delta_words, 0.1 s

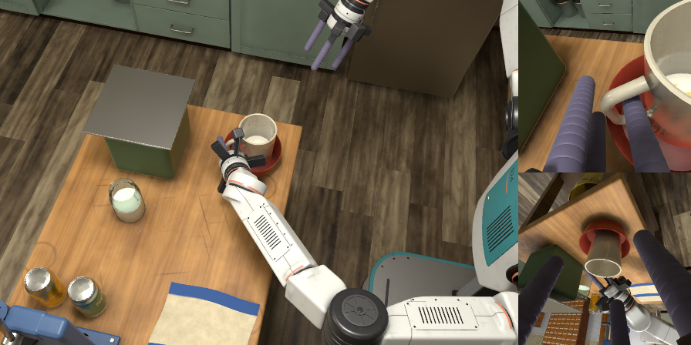R 188 988 910, -39 88 -27, 91 41 3, 80. L -48 1158 754, -22 50 84, 97 1 25, 32. Camera 1241, 3 86 50, 100 -4 0

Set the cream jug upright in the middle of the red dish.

R right 0 L right 1 up 7 near 12 open 6
